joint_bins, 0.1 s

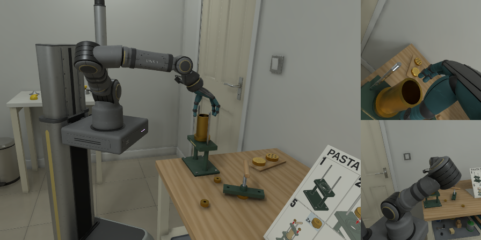R joints -99 -56 -81 114 -55 46 0, 484 16 234, 1 0 -100, 83 56 1, 68, tips 12 -1 104, 20 80 106, 5 80 105. Torso joints 542. Base. Camera 651 -938 503, -26 92 -30, 96 28 5

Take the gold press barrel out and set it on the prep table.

128 128 127 128 128 127 128 218 128 128 128 128 128 128 128 128 128 128 128 128 128
